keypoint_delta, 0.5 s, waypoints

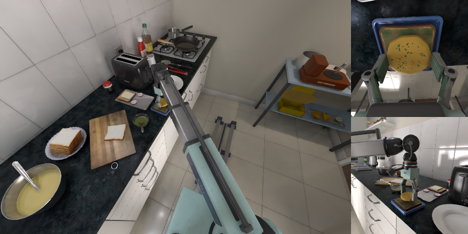R -86 616 620, 0 100 -1, 46 1 89, 74. Base. Camera 669, 0 78 62, 100 0 0

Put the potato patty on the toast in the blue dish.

R500522498502500504498500496 B500500500
